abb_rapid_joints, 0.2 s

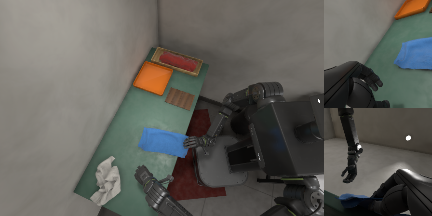R joints -1 23 -59 88 -129 -71 135, 388 -47 807, 98 18 -3, 3 1 100, 0, tips 13 31 105, 18 41 105, 4 42 107, -11 39 103, -23 40 92. L joints 93 30 -101 73 103 -46 -11, 610 86 942, -1 0 -100, -65 76 0, 27, tips 13 -20 104, 18 -59 105, 4 -59 105, -11 -59 102, -24 -60 92. Torso joints 676. Base. Camera 533 107 1783, -2 -39 -92, -100 6 -1
T_ROB_R: MoveAbsJ [-0.7,22.6,-58.5,87.6,-129.1,-70.6,135.5], vmax, fine, tool0;
T_ROB_R: g_MoveTo 0.0;
T_ROB_R: Set_thumb [13.3,31.0,105.4];
T_ROB_R: Set_index [18.1,41.3,105.2];
T_ROB_R: Set_middle [3.5,41.9,106.7];
T_ROB_R: Set_ring [-10.8,38.9,102.6];
T_ROB_R: Set_little [-23.3,40.0,91.7];
T_ROB_L: MoveAbsJ [92.7,30.1,-101.4,72.7,103.3,-45.8,-11.2], vmax, fine, tool0;
T_ROB_L: g_MoveTo 26.7;
T_ROB_L: Set_thumb [12.7,-19.9,104.2];
T_ROB_L: Set_index [17.6,-59.3,105.3];
T_ROB_L: Set_middle [3.7,-59.0,105.0];
T_ROB_L: Set_ring [-10.7,-58.9,102.1];
T_ROB_L: Set_little [-23.7,-60.5,91.7];
Set_torso [675.9];
Set_base [0.0,0.0,0.0];

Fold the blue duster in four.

T_ROB_R: MoveAbsJ [-2.5,23.9,-56.8,94.2,-124.1,-65.0,132.3], vmax, fine, tool0;
T_ROB_R: Set_thumb [15.2,55.6,95.4];
T_ROB_R: Set_index [16.5,27.9,99.4];
T_ROB_R: Set_middle [4.0,33.8,102.0];
T_ROB_R: Set_ring [-10.5,38.7,102.3];
T_ROB_R: Set_little [-23.3,40.5,91.7];
T_ROB_L: Set_thumb [12.8,-19.6,104.2];
T_ROB_L: Set_index [17.6,-59.4,105.3];
T_ROB_L: Set_middle [3.8,-59.7,105.1];
T_ROB_L: Set_ring [-10.6,-58.9,102.3];
T_ROB_L: Set_little [-23.3,-60.8,91.9];
Set_base [0.0,-0.1,0.0];
